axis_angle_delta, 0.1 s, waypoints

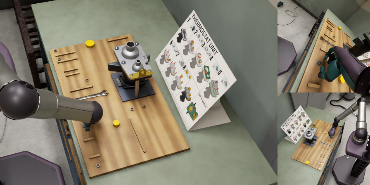R 371 -104 833, 0 0 -100, 17 99 0, 14, tips 18 26 106, 17 68 108, 6 44 74, -10 40 66, -22 39 59. Base. Camera 175 -1045 2104, 26 61 -75, 94 -35 5

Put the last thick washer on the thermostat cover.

position: -0.4 0.0 -1.0; gripper: 1.4; thumb: 0.0 0.0 0.0; index: 0.0 0.0 0.0; middle: 0.0 0.0 0.0; ring: 0.0 0.0 0.0; little: 0.0 0.0 0.0
base: 0.0 0.0 0.0
